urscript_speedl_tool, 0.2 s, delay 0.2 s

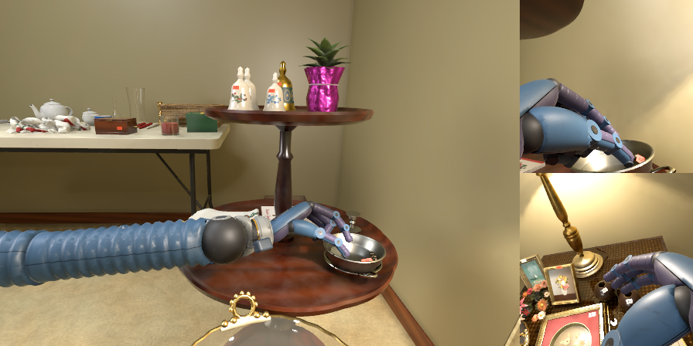R 19 86 -165, 8 56 82, 97 15 -19, 116, tips 15 -27 139, 23 111 142, 6 111 142, -11 111 137. L 168 275 512, 88 46 -9, -42 68 -61, 3, tips 17 -27 144, 15 -56 142, 6 -33 72, -9 -33 65. Camera 344, 0 25 97, 100 -1 0

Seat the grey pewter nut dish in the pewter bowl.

speedl(in_tool([0.001, 0.000, 0.002, 0.00, 0.00, 0.00]), a=5) # right
rq_move(0) # right
set_thumb([0.000, 0.000, 0.000]) # right
set_index([0.000, 0.000, 0.000]) # right
set_middle([0.000, 0.000, 0.000]) # right
set_ring([0.000, 0.000, 0.000]) # right
speedl(in_tool([0.030, -0.001, -0.153, 0.00, 0.00, 0.00]), a=5) # left
rq_move(215) # left
set_thumb([0.004, 0.028, 0.002]) # left
set_index([0.000, -0.034, 0.000]) # left
set_middle([0.000, 0.000, 0.000]) # left
set_ring([0.000, 0.004, 0.005]) # left
